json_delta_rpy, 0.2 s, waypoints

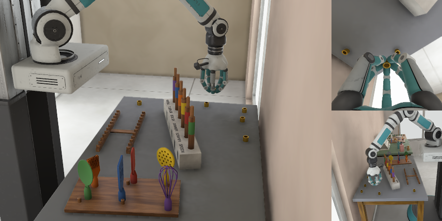R 549 352 90, 0 1 -100, -1 100 1, 14, tips 0 -15 146, 15 -5 145, 9 12 145, -9 12 146, -14 -5 145. Base. Camera 723 -1165 669, -22 89 -41, 97 24 0

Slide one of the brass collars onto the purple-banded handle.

{"arm": {"position": {"x": -26.1, "y": -15.2, "z": 45.4}, "rotation": {"roll": -0.4, "pitch": 0.0, "yaw": 0.6}, "grip": 0.00, "thumb": {"thumb_x": 0.0, "thumb_y": 11.0, "thumb_z": -6.5}, "index": {"index_x": -14.0, "index_y": 4.0, "index_z": -8.0}, "middle": {"middle_x": -9.0, "middle_y": -12.5, "middle_z": -9.0}, "ring": {"ring_x": 8.5, "ring_y": -12.5, "ring_z": -9.0}, "little": {"little_x": 13.0, "little_y": 5.0, "little_z": -8.0}}, "base": {"forward": -0.1, "left": -0.1, "turn_left": 0.0}}
